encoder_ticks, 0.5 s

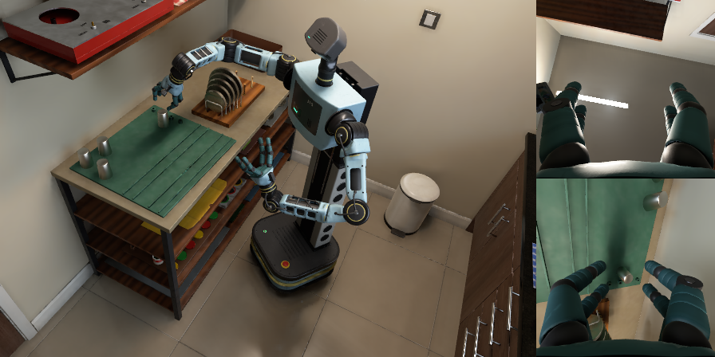R joints 93 53 -80 90 -116 98 -101, 581 -349 1117, 31 -33 -89, 62 -64 45, 50, tips 19 -33 131, 19 33 131, -19 33 131, -19 -32 131. L joints 16 51 -49 112 37 69 -71, 412 133 1190, 23 -45 86, 90 43 -2, 112, tips 19 66 131, 19 -66 131, -19 -66 131, -19 66 131. Torso joints 748. Base. Camera 929 1038 2128, -38 -58 -72, -88 46 10
3101,2647,1142,3078,733,3169,904,50,19,-33,131,19,33,131,-19,33,131,-19,-32,131,2227,2631,1496,3319,2465,2829,1236,112,19,66,131,19,-66,131,-19,-66,131,-19,66,131,748,0,0,2048

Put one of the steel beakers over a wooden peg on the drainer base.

3101,2650,1143,3081,733,3169,905,50,19,-33,131,19,33,131,-19,33,131,-19,-33,131,2226,2632,1496,3322,2464,2829,1235,112,19,66,131,19,-66,131,-19,-66,131,-19,66,131,748,124,62,2077
